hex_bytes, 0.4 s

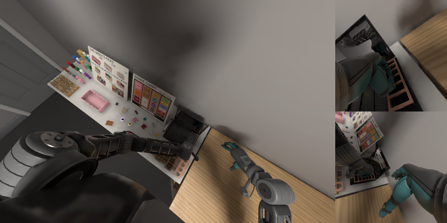R 317 633 -10, -1 100 1, -18 -1 98, 96, tips 15 -12 123, 21 106 124, 4 106 125, -13 107 122. L 174 882 102, 1 100 2, -52 2 -86, 0, tips 18 -37 106, 19 -53 108, 7 -45 63, -10 -43 56. Base. Head 35 69. Camera 897, 0 93 36, 100 0 0

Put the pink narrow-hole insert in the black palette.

8008008008008008000008008008008008008008008008008008008008037DF839813803801FFF800800800800800800800800800800800800800800800800800
